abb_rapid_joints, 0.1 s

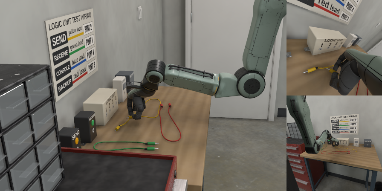R joints -32 4 101 -30 -82 67, 556 188 885, 8 13 -99, 82 -57 -1, 0, tips 22 45 128, 25 68 131, 8 53 76, -13 52 68. Torso joints 749. Base. Camera -229 1215 1438, 55 -77 -33, -82 -57 -4
MoveAbsJ [-31.6,3.9,100.8,-30.1,-81.9,67.2], vmax, fine, tool0;
g_MoveTo 0.0;
Set_thumb [21.7,45.1,128.0];
Set_index [25.4,67.5,130.6];
Set_middle [8.2,53.5,76.2];
Set_ring [-13.4,51.9,67.6];
Set_torso [748.7];
Set_base [0.0,0.0,0.0];

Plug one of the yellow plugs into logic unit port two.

MoveAbsJ [-32.8,7.2,97.5,-35.1,-91.8,80.7], vmax, fine, tool0;
Set_thumb [25.3,66.1,115.1];
Set_index [28.6,46.7,117.3];
Set_middle [8.1,53.5,76.1];
Set_ring [-13.5,51.9,68.3];
